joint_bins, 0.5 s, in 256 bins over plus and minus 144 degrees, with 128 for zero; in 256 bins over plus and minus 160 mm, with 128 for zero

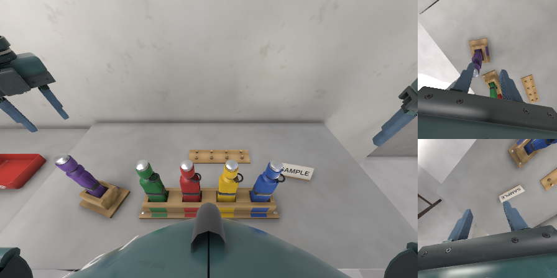R joints 122 85 -90 123 -68 115 73, 299 -364 293, 0 0 -100, 50 87 0, 60. L joints 114 73 -89 108 105 -111 89, 380 361 292, -1 0 -100, 77 -64 -1, 48. Torso joints 348. Base. Head 0 45. Camera 111 0 498, 71 0 -71, 0 -100 0

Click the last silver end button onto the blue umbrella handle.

done
